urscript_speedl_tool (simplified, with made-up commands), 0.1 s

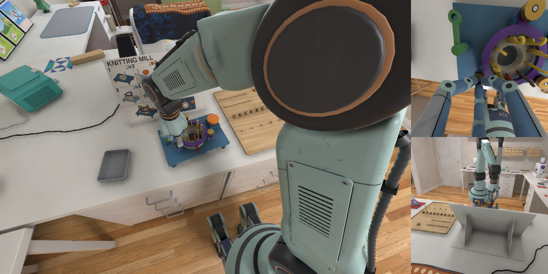R -107 508 323, 0 100 0, 100 0 -6, 8, tips 0 -12 147, 10 6 146, -11 5 146. Camera 642, 0 83 56, 100 0 0

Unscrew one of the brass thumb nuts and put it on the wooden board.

speedl(in_tool([-0.001, 0.005, 0.000, -0.01, -0.03, -2.24]), a=5)
rq_move(240)
set_thumb([0.000, 0.000, 0.000])
set_index([0.000, 0.000, 0.000])
set_middle([0.000, 0.000, 0.000])
